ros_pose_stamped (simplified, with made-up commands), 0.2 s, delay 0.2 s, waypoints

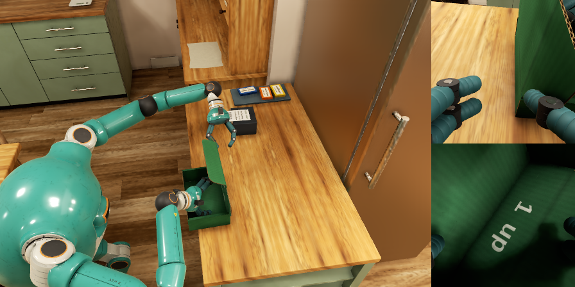R 546 22 916, 64 45 -62, 30 59 75, 109, tips 0 -63 146, 12 63 147, -12 63 147. L 621 207 994, 4 -85 -53, -100 -5 0, 38, tips 0 28 145, 12 -28 147, -12 -27 147. Base. Camera 490 -683 1898, 8 70 -71, 99 -14 -3
right_pose: {position: {x: 0.5464, y: 0.0216, z: 0.9155}, orientation: {x: 0.285, y: 0.853, z: 0.352, w: 0.260}}
right_gripper: {position: 0.1090}
right_thumb: {thumb_x: 0.0000, thumb_y: -0.0634, thumb_z: 0.1458}
right_index: {index_x: 0.0115, index_y: 0.0626, index_z: 0.1467}
right_middle: {middle_x: -0.0115, middle_y: 0.0629, middle_z: 0.1467}
left_pose: {position: {x: 0.6210, y: 0.2070, z: 0.9936}, orientation: {x: 0.633, y: -0.604, z: 0.350, w: 0.334}}
left_gripper: {position: 0.0380}
left_thumb: {thumb_x: 0.0000, thumb_y: 0.0278, thumb_z: 0.1453}
left_index: {index_x: 0.0115, index_y: -0.0275, index_z: 0.1466}
left_middle: {middle_x: -0.0115, middle_y: -0.0271, middle_z: 0.1466}
base: {forward: 0.0000, left: 0.0000, turn_left: 0.000}

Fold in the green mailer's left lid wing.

right_pose: {position: {x: 0.5467, y: 0.0229, z: 0.9027}, orientation: {x: 0.289, y: 0.850, z: 0.362, w: 0.252}}
right_gripper: {position: 0.1245}
right_thumb: {thumb_x: 0.0000, thumb_y: -0.0786, thumb_z: 0.1419}
right_index: {index_x: 0.0115, index_y: 0.0629, index_z: 0.1466}
right_middle: {middle_x: -0.0115, middle_y: 0.0622, middle_z: 0.1464}
left_pose: {position: {x: 0.5899, y: 0.1792, z: 0.9924}, orientation: {x: 0.594, y: -0.642, z: 0.331, w: 0.354}}
left_gripper: {position: 0.0390}
left_thumb: {thumb_x: 0.0000, thumb_y: 0.0291, thumb_z: 0.1464}
left_index: {index_x: 0.0115, index_y: -0.0273, index_z: 0.1466}
left_middle: {middle_x: -0.0115, middle_y: -0.0272, middle_z: 0.1465}
base: {forward: 0.0001, left: -0.0001, turn_left: 0.000}
